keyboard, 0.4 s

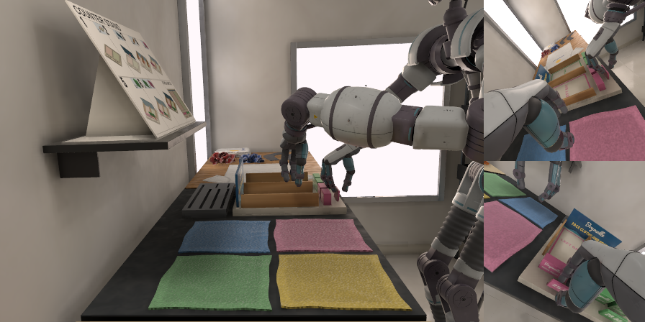R 331 359 1361, -3 100 0, -100 -3 9, 18, tips 21 28 153, 29 67 155, 6 66 153. L 153 270 1152, -1 100 0, 19 0 -98, 47, tips 21 -24 153, 30 -91 155, 5 -92 155. Base. Camera 434, -1 18 98, 100 4 0

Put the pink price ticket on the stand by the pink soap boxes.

R> a1 r3 thumb -1 1 0
